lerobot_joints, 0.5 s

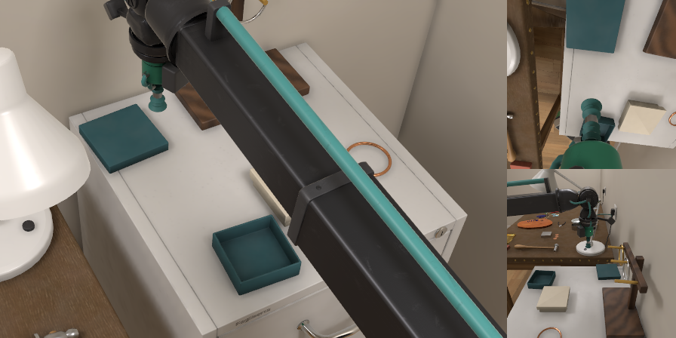R joints 43 95 227 227 0 -96 -22, 732 -629 143, 0 0 -100, -36 -93 0, 40. Torso joints 549. Camera 458 159 921, 11 -67 -73, -96 -25 8
{"j1.pos": 42.7, "j2.pos": 95.4, "j3.pos": 226.6, "j4.pos": 226.5, "j5.pos": 0.1, "j6.pos": -95.6, "j7.pos": -21.9, "grip.pos": 100, "t1.pos": 549.0}

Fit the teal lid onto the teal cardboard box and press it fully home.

{"j1.pos": 42.3, "j2.pos": 92.0, "j3.pos": 265.7, "j4.pos": 265.7, "j5.pos": -0.3, "j6.pos": -92.1, "j7.pos": -15.0, "grip.pos": 100, "t1.pos": 549.0}
